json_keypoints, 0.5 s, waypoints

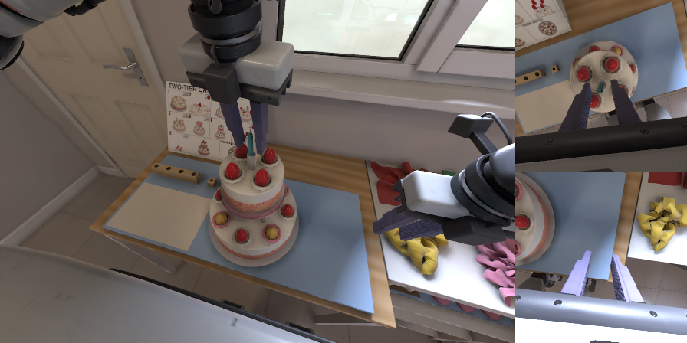R 347 -199 225, 18 0 -98, -1 -100 0, 36. L 395 102 342, 21 -3 -98, -18 -98 -1, 36. Base. Camera 146 20 553, 64 17 -75, 26 -97 0
{"right": {"points": [325.4, -199.0, 343.1, 347.2, -171.2, 225.0, 346.9, -227.6, 225.1]}, "left": {"points": [370.1, 105.5, 459.1, 390.1, 74.5, 341.5, 400.0, 129.3, 342.0]}, "base": [0.0, 0.0, 0.000]}

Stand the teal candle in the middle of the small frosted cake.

{"left": {"points": [368.8, 118.5, 507.9, 388.4, 87.3, 390.3, 398.1, 142.2, 390.6]}, "base": [0.1, 0.0, -0.001]}
